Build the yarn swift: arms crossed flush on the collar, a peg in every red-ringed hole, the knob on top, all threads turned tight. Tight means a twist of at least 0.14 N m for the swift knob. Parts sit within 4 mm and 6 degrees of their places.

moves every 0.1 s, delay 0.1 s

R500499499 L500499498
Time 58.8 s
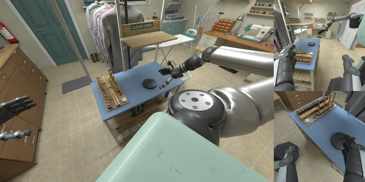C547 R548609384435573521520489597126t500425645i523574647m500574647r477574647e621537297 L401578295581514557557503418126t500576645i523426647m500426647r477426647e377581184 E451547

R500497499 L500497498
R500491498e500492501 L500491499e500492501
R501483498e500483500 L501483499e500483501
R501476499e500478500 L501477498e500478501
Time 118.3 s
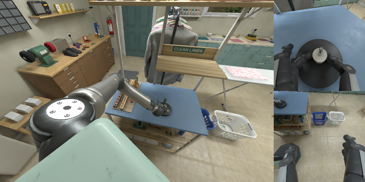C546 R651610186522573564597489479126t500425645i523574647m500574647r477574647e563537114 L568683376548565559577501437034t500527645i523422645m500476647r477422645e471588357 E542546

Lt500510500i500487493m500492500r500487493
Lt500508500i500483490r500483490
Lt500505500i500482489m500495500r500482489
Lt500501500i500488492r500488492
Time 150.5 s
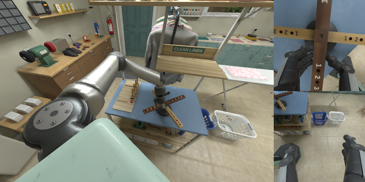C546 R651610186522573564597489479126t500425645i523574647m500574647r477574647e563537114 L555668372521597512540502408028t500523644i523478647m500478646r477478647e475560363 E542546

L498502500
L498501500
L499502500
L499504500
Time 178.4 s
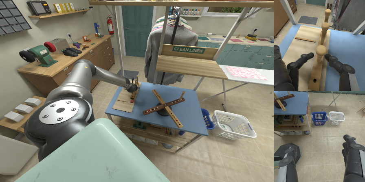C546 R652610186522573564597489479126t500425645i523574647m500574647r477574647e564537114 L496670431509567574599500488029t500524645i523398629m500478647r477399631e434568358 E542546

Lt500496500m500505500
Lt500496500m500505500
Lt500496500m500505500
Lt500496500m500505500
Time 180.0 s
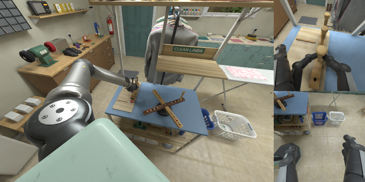C546 R652610186522573564597489479126t500425645i523574647m500574647r477574647e564537114 L497666431509567574599500488008t500515644i523409638m500489646r477409638e432567358 E542546

L499481500i500505503r500506504
L500484500i500506503r500507504
L500491499i500502501r500504502
L499497499i500502501
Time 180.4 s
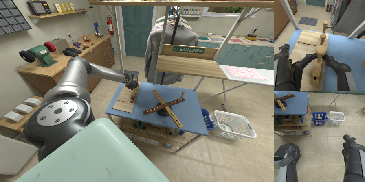C546 R652610186522573564597489479126t500425645i523574647m500574647r477574647e564537114 L497659431509567574599500488008t500515644i523416643m500489646r477417643e429564357 E542546

Li500504502r500502500
Li500504502r500503501
L501498498501501500500
L508496491501502500500i500502501r500503501
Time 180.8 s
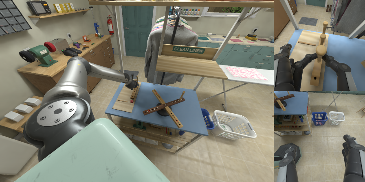C546 R652610186522573564597489479126t500425645i523574647m500574647r477574647e564537114 L497659431509567574599500488008t500515644i523419644m500489646r477420644e428564357 E542546

L516493483500504500500
L526489474500507500500
L533486467500508500500
L535487464500509500500
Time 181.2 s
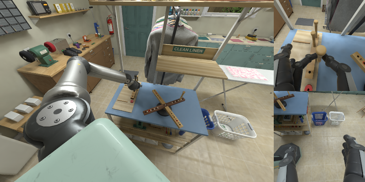C546 R652610186522573564597489479126t500425645i523574647m500574647r477574647e564537114 L506655422515567573598501480008t500515644i523420644m500489646r477422645e429563357 E542546

L536488464500509500500e513495506
L537488463500509500500
L537489463500509501500
L536491463499509501500
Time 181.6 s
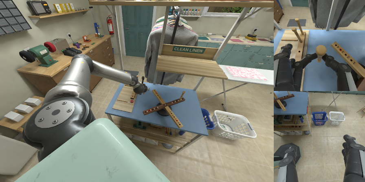C546 R652610186522573564597489479126t500425645i523574647m500574647r477574647e564537114 L522650406524566571594501467008t500515644i523420645m500489646r477422645e434562359 E542546

L537491463499510500500
L537493463500510500500
L537494464500509500500
L537495463500509500500
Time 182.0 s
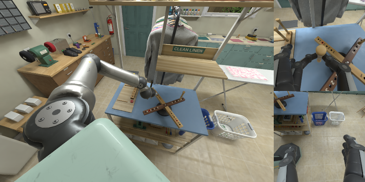C546 R652610186522573564597489479126t500425645i523574647m500574647r477574647e564537114 L539646389534567566588501453008t500515644i523420645m500489646r477422645e443563362 E542546

L537495464500509500500e536501504
L537496463500510500500
L537497463500510500500
L537500462500510500500
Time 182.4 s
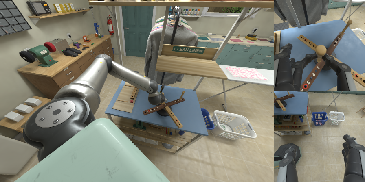C546 R651610186522573564597489479126t500425645i523574647m500574647r477574647e564537114 L556645373543567561581502441008t500515644i523420645m500489646r477422645e458564364 E542546

L537501463500509500500
L536503463500509500500
L535503464500509500500
L530506467500508500500
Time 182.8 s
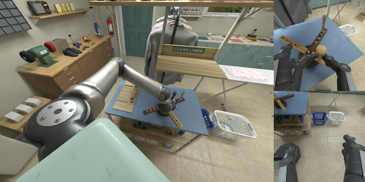C546 R651610186522573564597489479126t500425645i523574647m500574647r477574647e563537114 L573646356551567554572502430008t500515644i523420645m500489646r477422645e475567362 E542546

L523509471500506500500
L512512477500504500500
L505512483
L500507491
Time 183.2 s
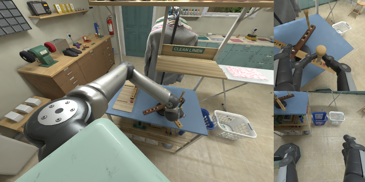C546 R651610186522573564597489479126t500425645i523574647m500574647r477574647e563537114 L581651345554567550566502425008t500515644i523420645m500489646r477422645e487571359 E542546

hold
hold
hold
L499499500
hold
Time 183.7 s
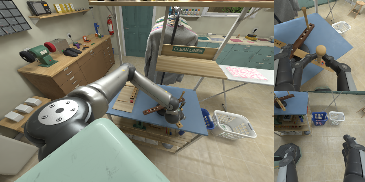C546 R651610186522573564597489479126t500425645i523574647m500574647r477574647e563537114 L582652343555567550566502425008t500515644i523420645m500489646r477422645e488573358 E542546

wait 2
L500500495
L501501490
L502501489
L502501491
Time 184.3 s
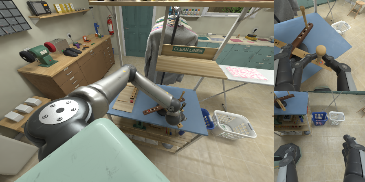C546 R651610186522573564597489479126t500425645i523574647m500574647r477574647e563537114 L583652340555567550566502425008t500515644i523420645m500489646r477422645e490574357 E542546

L500501495
L499501498
L498503500
L498505500
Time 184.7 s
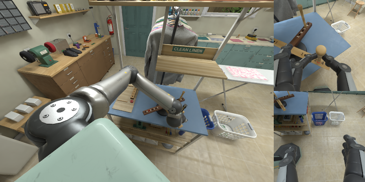C546 R651610186522573564597489479126t500425645i523574647m500574647r477574647e563537114 L583653339555567550566502425008t500515644i523420645m500489646r477422645e492576356 E542546

L498506500
L499507500
L499507500
L498507500
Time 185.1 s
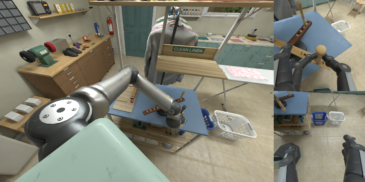C546 R651610186522573564597489479126t500425645i523574647m500574647r477574647e563537114 L583657339555567550566502425008t500515644i523420645m500489646r477422645e492576356 E542546

L498504500
hold
hold
hold
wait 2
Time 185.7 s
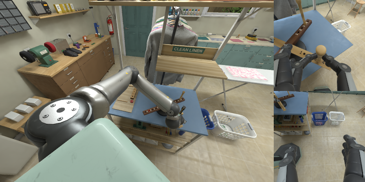C546 R651610186522573564597489479126t500425645i523574647m500574647r477574647e563537114 L583658339555567550566502425008t500515644i523420645m500489646r477422645e493576356 E542546

hold
Lt500492497m500512495
Lt500501500m500501500
Lm500499500
Lt500501500
Lt500501500m500500499
Lt500501500i500499499m500499500r500498499
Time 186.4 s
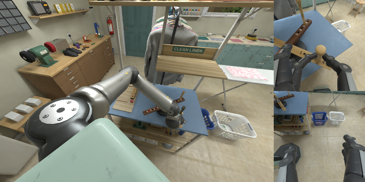C546 R651610186522573564597489479126t500425645i523574647m500574647r477574647e563537114 L583658339555567550566502425012t500517645i523420645m500487647r477422645e493576356 E542546

Lt500505500i500497499m500495500r500497499
Lt500510500i500487493m500489500r500486493
Lt500509500i500486492m500491500r500483491
Lt500505500i500486490r500484490
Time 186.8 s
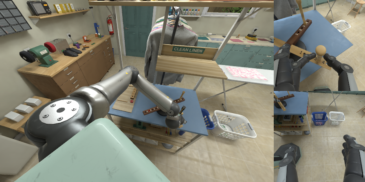C546 R651610186522573564597489479126t500425645i523574647m500574647r477574647e563537114 L583658339555567550566502425024t500522645i523412641m500481647r477415641e493576356 E542546

Lt500501500i500491493r500489492
Li500493494
L495496496i500493494r500493494
L488491490i500493494r500496497
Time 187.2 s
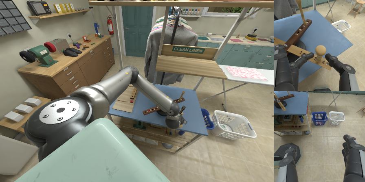C546 R651610186522573564597489479126t500425645i523574647m500574647r477574647e563537114 L583658338555567550566502425031t500525645i523404635m500477647r477402633e493576356 E542546

L480487490r500496496
L474487495500498500500r500498498
L469491508500495500500
L467497525500493500500
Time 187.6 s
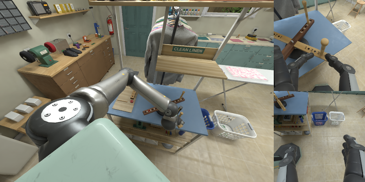C546 R651610186522573564597489479126t500425645i523574647m500574647r477574647e563537114 L574653336554567551567502426030t500525645i523398629m500477647r477398630e488579357 E542546

L467502538500492500500
L468504541500492500500
L467504541500491499500
L467503541500491499500
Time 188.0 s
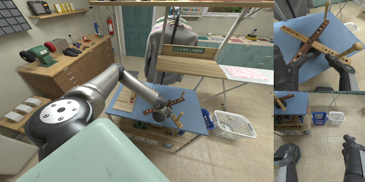C546 R651610186522573564597489479126t500425645i523574647m500574647r477574647e563537114 L560654352547567557576502435030t500525645i523397629m500477647r477398629e474575361 E542546

L467503541500492500500
L467503541500492500500
L467503541500492500500
L467504541500492499500
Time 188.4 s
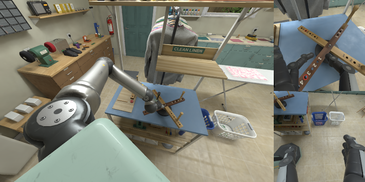C546 R651610186522573564597489479126t500425645i523574647m500574647r477574647e564537114 L546656371540567563584502445030t500525645i523397629m500477647r477398629e459567363 E542546

L467504540500491499500
L467503541500491500500
L467503541500492500500
L467504541500492500500
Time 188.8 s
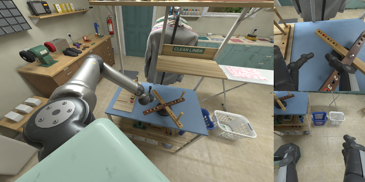C546 R652610186522573564597489479126t500425645i523574647m500574647r477574647e564537114 L532658389532567567590501457030t500525645i523397629m500477647r477398629e446564362 E542546

L467504540500492499500
L467503541500491499500
L468503541500491500500
L468503541500492500500e488504495
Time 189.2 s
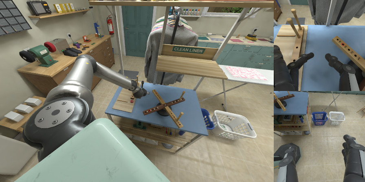C546 R652610186522573564597489479126t500425645i523574647m500574647r477574647e564537114 L518660408523567570595500469030t500525645i523397629m500477647r477398629e437563360 E542546

L467503541501492500500
L466504540501491500500
L472503538500492499500
L478504535500494500500
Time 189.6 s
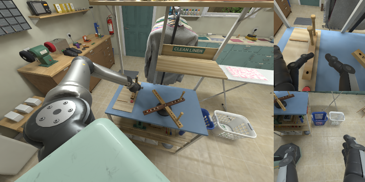C546 R652610186522573564597489479126t500425645i523574647m500574647r477574647e564537114 L504662426514567573598500481030t500525645i523397629m500477647r477398629e433564359 E542546

L486506530500496500500
L494507523
L498504514
L499501505
